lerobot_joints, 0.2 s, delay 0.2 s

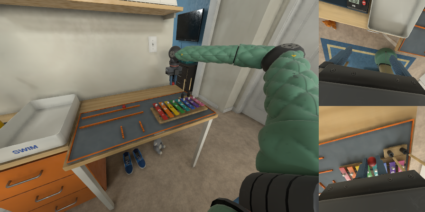R joints 120 57 -118 94 -75 86 -148, 809 -443 911, 1 0 -100, 0 -100 0, 24. L joints 154 72 -131 113 114 -103 37, 590 484 1071, 0 0 -100, 0 -100 0, 110. Torso joints 446. Base. Head -24 34. Camera 141 -35 1224, 76 -33 -56, -40 -92 0
{"right_j1.pos": 119.7, "right_j2.pos": 57.1, "right_j3.pos": -117.6, "right_j4.pos": 93.5, "right_j5.pos": -74.9, "right_j6.pos": 86.4, "right_j7.pos": -148.0, "right_grip.pos": 22, "left_j1.pos": 154.1, "left_j2.pos": 72.3, "left_j3.pos": -130.8, "left_j4.pos": 113.4, "left_j5.pos": 113.7, "left_j6.pos": -102.7, "left_j7.pos": 37.2, "left_grip.pos": 100, "t1.pos": 446.3, "forward.pos": 0.0, "left.pos": 0.0, "turn_left.pos": 0.0, "pan.pos": -23.7, "tilt.pos": 33.8}

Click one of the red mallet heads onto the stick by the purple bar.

{"right_j1.pos": 125.7, "right_j2.pos": 62.0, "right_j3.pos": -116.4, "right_j4.pos": 92.3, "right_j5.pos": -74.1, "right_j6.pos": 94.8, "right_j7.pos": -153.0, "right_grip.pos": 0, "left_j1.pos": 154.0, "left_j2.pos": 72.3, "left_j3.pos": -130.9, "left_j4.pos": 113.4, "left_j5.pos": 113.7, "left_j6.pos": -102.6, "left_j7.pos": 37.2, "left_grip.pos": 100, "t1.pos": 447.3, "forward.pos": 0.0, "left.pos": 0.0, "turn_left.pos": 0.0, "pan.pos": -23.7, "tilt.pos": 33.8}
